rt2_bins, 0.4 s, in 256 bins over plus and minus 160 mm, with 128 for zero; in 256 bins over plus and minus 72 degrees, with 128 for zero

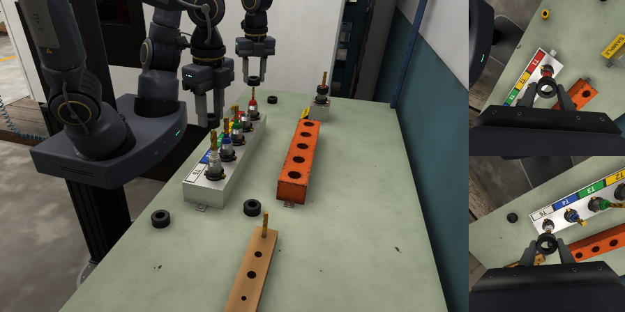R 399 -179 1070, 1 -1 -100, 34 94 -1, 41. L 400 176 1048, 0 0 -100, 85 52 0, 41. Base. Camera 648 -771 1369, -26 81 -53, 95 32 1

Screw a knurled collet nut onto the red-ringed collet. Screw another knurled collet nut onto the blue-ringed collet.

0 129 190 127 128 128 190 182 128 128 128 128 128 128 182 128 128 128
